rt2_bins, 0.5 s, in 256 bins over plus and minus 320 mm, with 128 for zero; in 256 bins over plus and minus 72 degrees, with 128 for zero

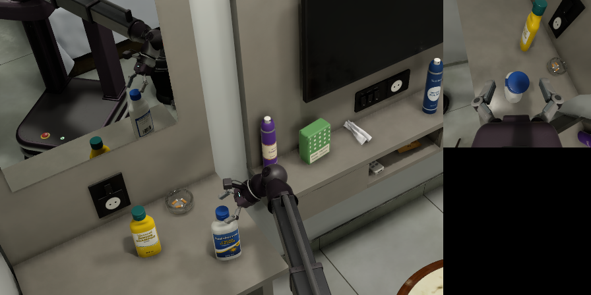R 593 -754 222, 75 25 -61, 46 -86 21, 70. Camera 106 383 1661, 27 -67 -69, -95 -28 -10

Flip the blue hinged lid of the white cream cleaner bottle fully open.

0 129 128 126 126 130 127 146
